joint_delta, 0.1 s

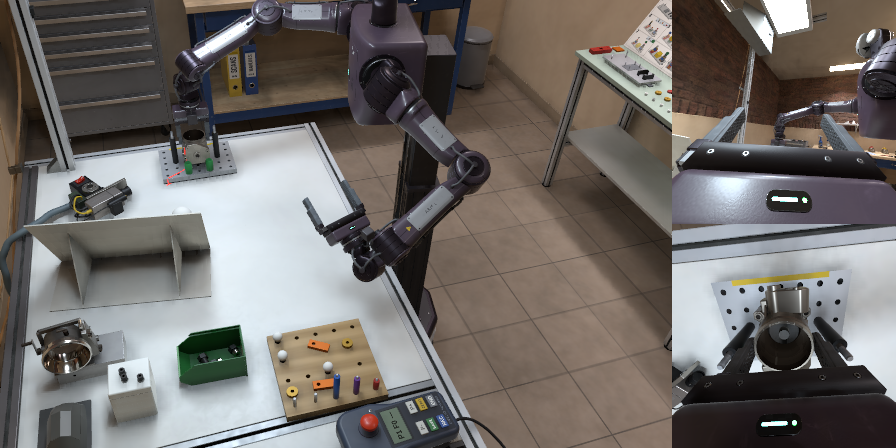R joints 93 8 -126 46 -65 26 31, 636 -152 109, 0 0 -100, -98 -20 0, 79. L joints 121 140 -133 96 -39 101 -145, 250 445 318, 45 -69 57, -84 -55 0, 110. Torso joints 860. Base. Camera 388 1670 1282, -10 -75 -65, -99 11 3

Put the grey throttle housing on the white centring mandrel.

R501501501502500499500515 B500500500
